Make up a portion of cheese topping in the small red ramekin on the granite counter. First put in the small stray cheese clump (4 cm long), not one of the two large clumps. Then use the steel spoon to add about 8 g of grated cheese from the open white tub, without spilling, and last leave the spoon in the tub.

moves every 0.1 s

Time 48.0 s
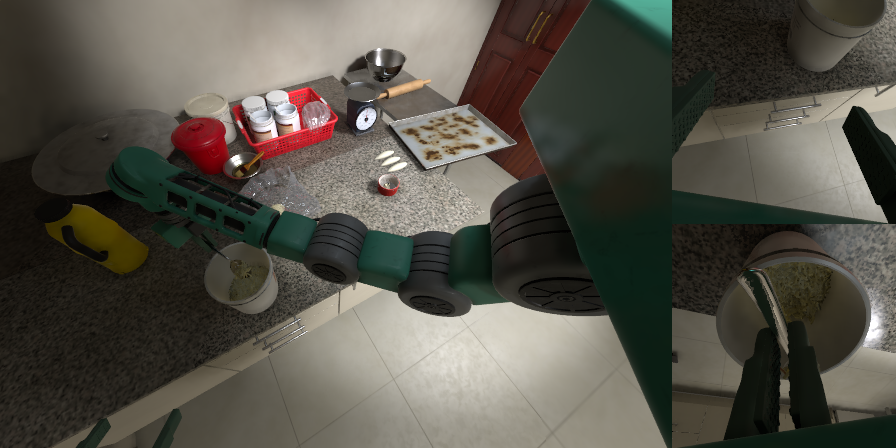C556 R418641324513599491551501586009e498595300 L416630239492562578599500511104e512608170 E420556

hold
hold
hold
hold
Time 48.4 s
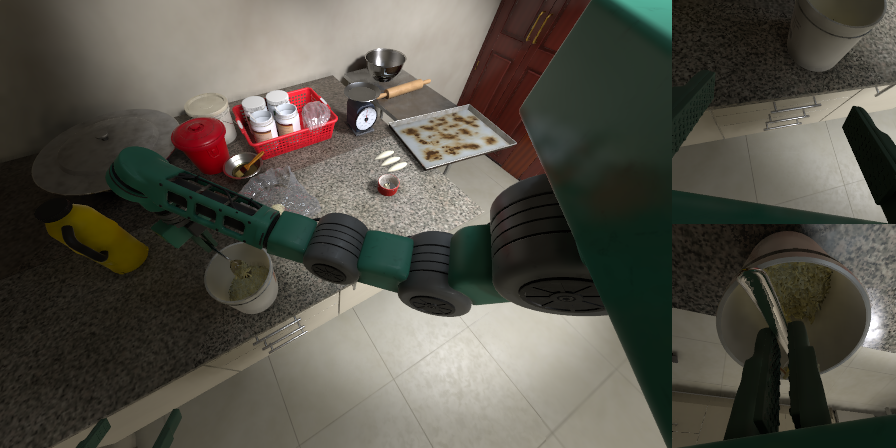C556 R418641324513599491551501586009e498595300 L416630239492562578599500511104e512608170 E420556

hold
hold
hold
hold
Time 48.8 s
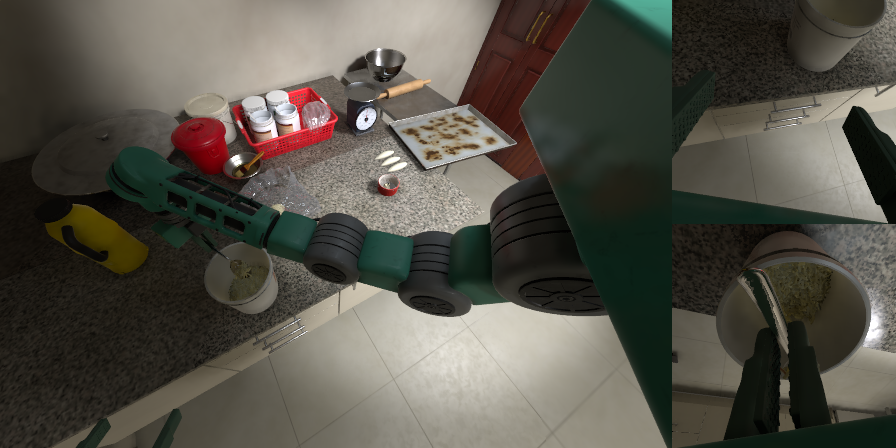C556 R418641324513599491551501586009e498595300 L416630239492562578599500511104e512608170 E420556

hold
hold
hold
hold
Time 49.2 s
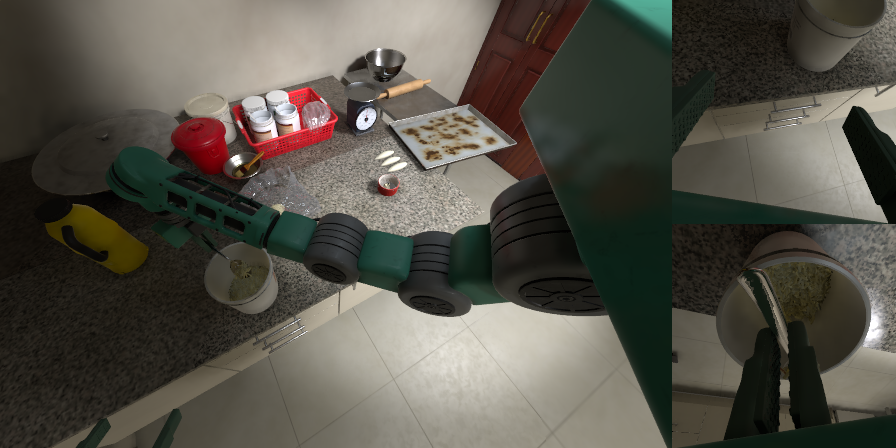C556 R418641324513599491551501586009e498595300 L416630239492562578599500511104e512608170 E420556

hold
hold
hold
hold
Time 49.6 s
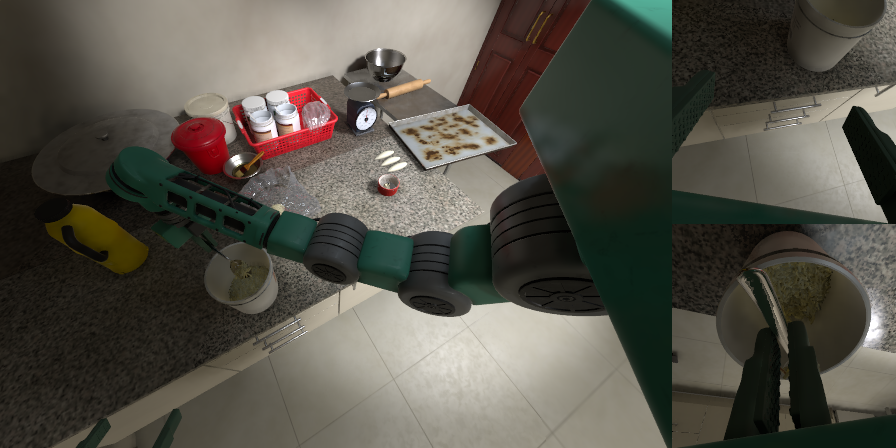C556 R418641324513599491551501586009e498595300 L416630239492562578599500511104e512608170 E420556

hold
hold
R508500509500503500500
R517500520500507500500
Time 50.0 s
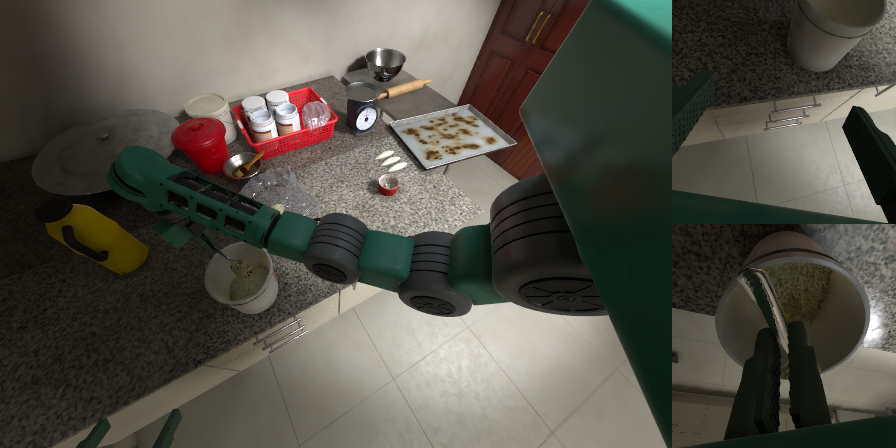C556 R419641325513599491552500585009e499596301 L415630239492562578599500511104e512608170 E420556

R527500530500511499500
R532500536500513499500
R535500539499514499500
R537500540499515499500
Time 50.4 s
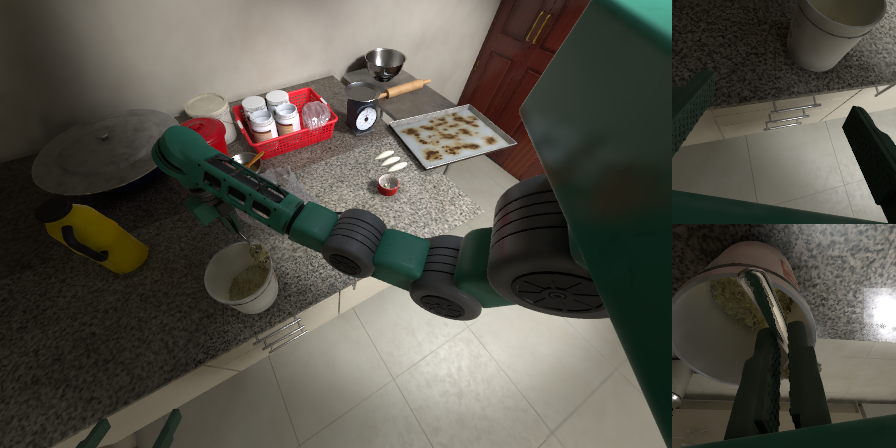C556 R432641340512599489567501574009e507599306 L416630239492562578599500511104e512608170 E420556

R537500539500514499500
R538500539500514499500
R538500538500515499500
R539500538500515499500
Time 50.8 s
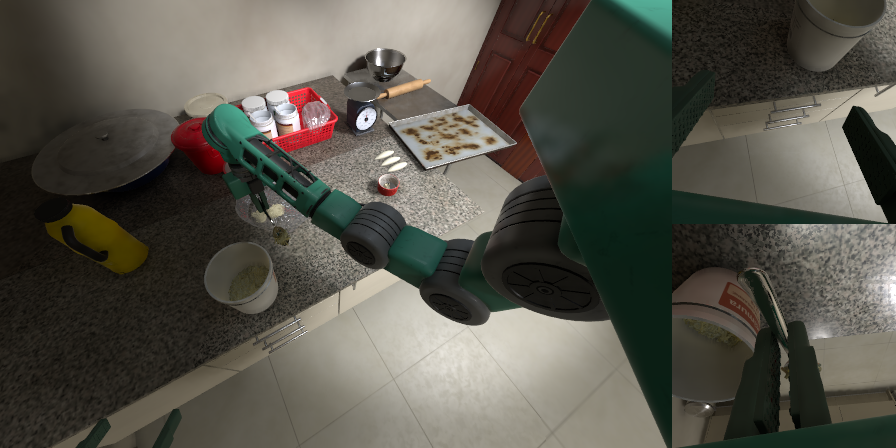C556 R448641356510599486582500558009e516600311 L416630239492562578599500511104e512608170 E420556

R540500537499515499500
R540500537499515499500
R540499536500515500500
R541500536500514500500
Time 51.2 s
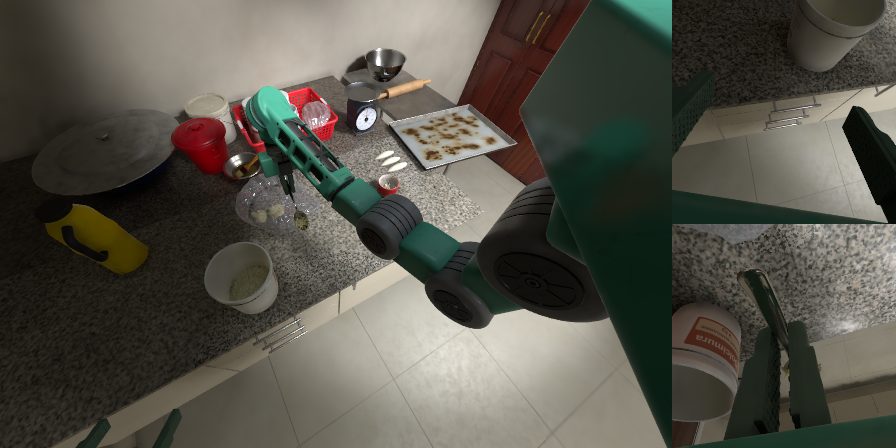C556 R465641372506598483592501538009e524600315 L416630239492562578599500511104e512608170 E420556

R542500535500515499500
R542500535500515499500
R542500534500515499500
R543502533500515499500
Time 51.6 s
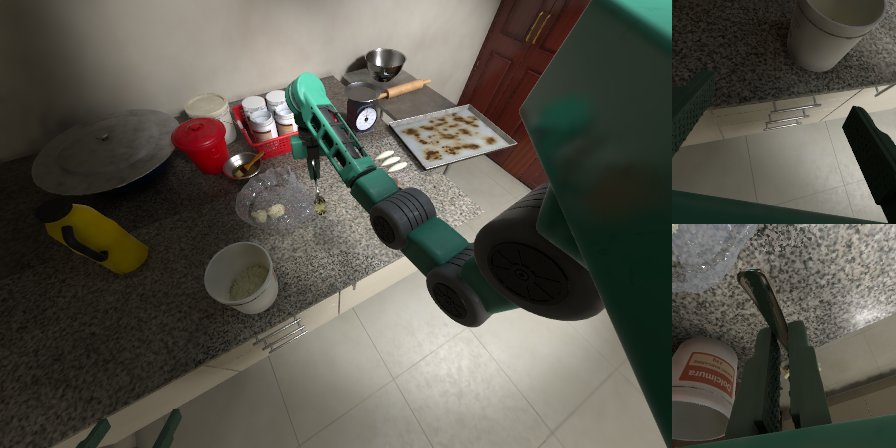C556 R483641387503598482599500517009e531600321 L416630239492562578599500511104e512608170 E420556

R544505533500516499500
R544508532500515500500
R543511530501515500500
R543513530501515499500
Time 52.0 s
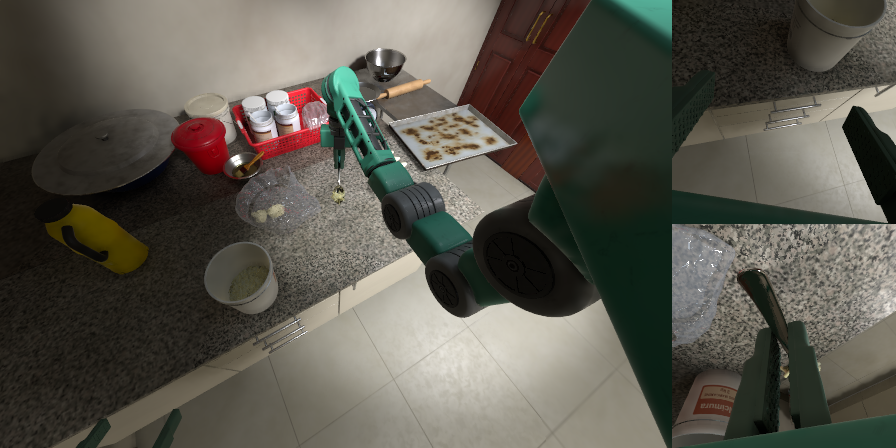C556 R502644400499598481600500494009e538602327 L416630239492562578599500511104e512608170 E420556

R543515529501515499500
R542515528501515500500
R543515527501516500500
R543515527501516499500
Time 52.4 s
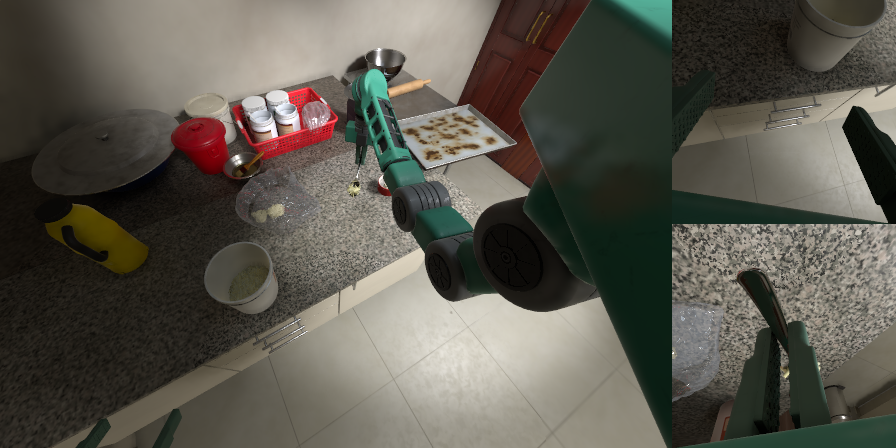C556 R518650411496598482597499474009e544606333 L416630239492562578599500511104e512608170 E420556

R542515527501515499500
R541516525501515500500
R542516524501515500500
R542516524501515499500
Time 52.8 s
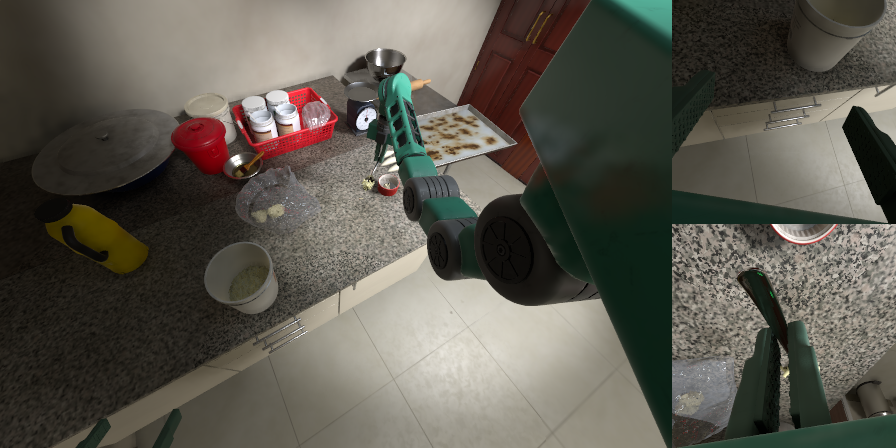C556 R539657423492598484587499450009e552606340 L416630239492562578599500511104e512608170 E420556

R540515524501515499500
R539515523501516500500
R540515522502516500500
R539515521502515499500
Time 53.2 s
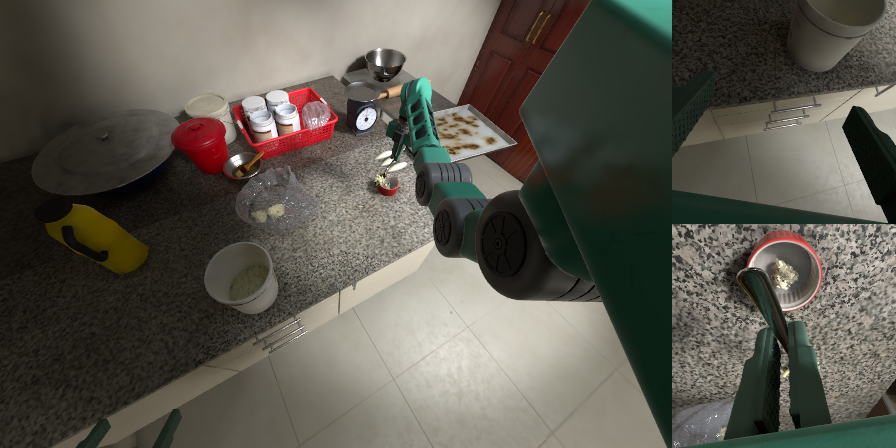C556 R556664433489599487573499432009e559602346 L416630239492562578599500511104e512608170 E420556

R536515520501514499500
R533514519501514500500
R529512516501512500500
R523510513501509499500e513458520
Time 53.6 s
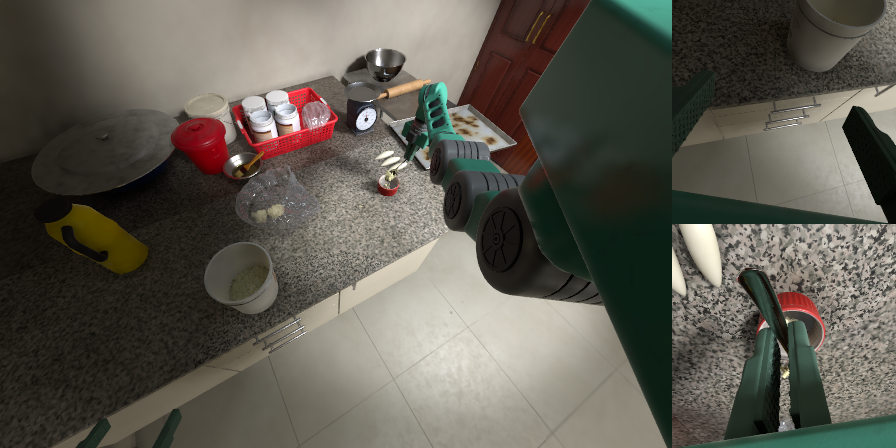C556 R571670440487599490558499419009e566592354 L416630239492562578599500511104e512608170 E420556

R516507509501507499500e509461517
R510502506501505500500e506473509
R505502501e503489503 Le500498500
R501501500500501500500e501496501
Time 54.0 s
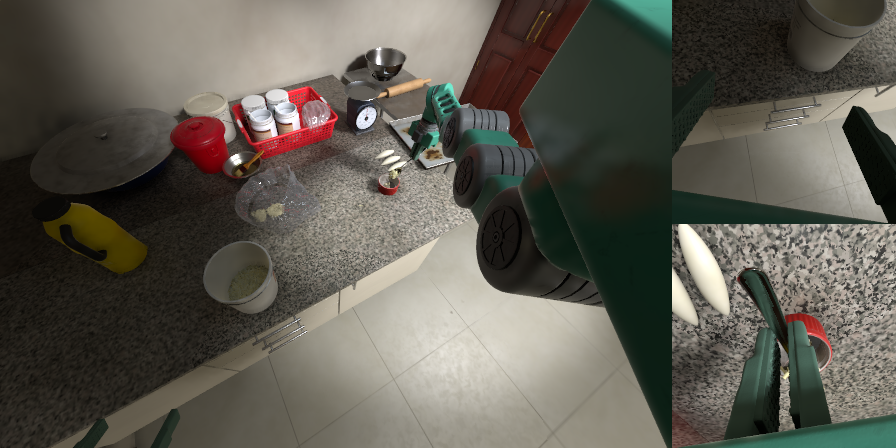C556 R576671442487599492552500414009e569579359 L416628239492562578599500511104e512607170 E420556

hold
hold
hold
hold
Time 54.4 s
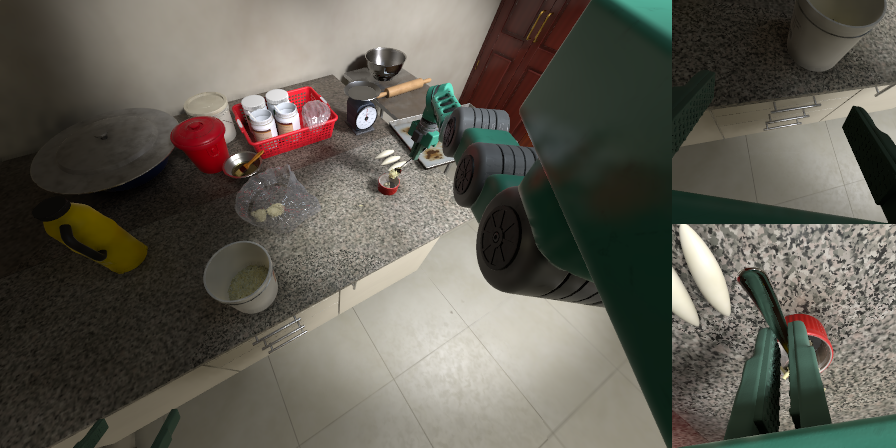C556 R576671443487599492551500414009e569579359 L416628239492562578599500511104e512607170 E420556

hold
hold
hold
hold
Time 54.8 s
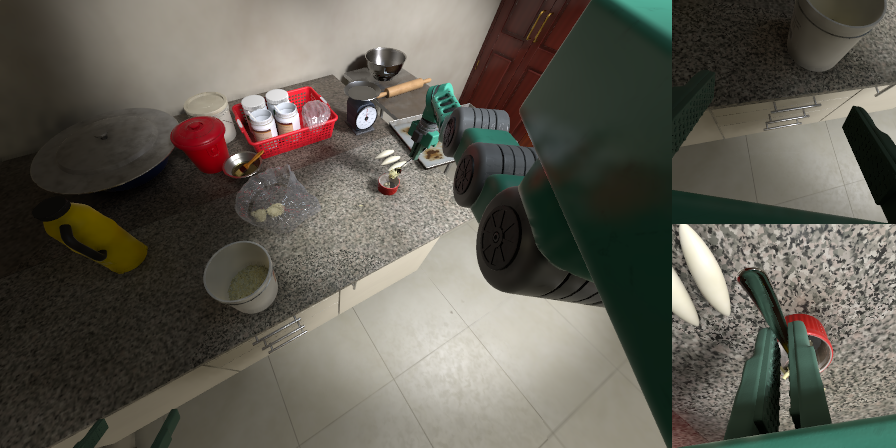C556 R576671443487599492551500414009e569579359 L416628239492562578599500511104e512607170 E420556

R500499502502500497500
R500497502503500495500e492527485
R498495501504499493500
R497497495504500493500
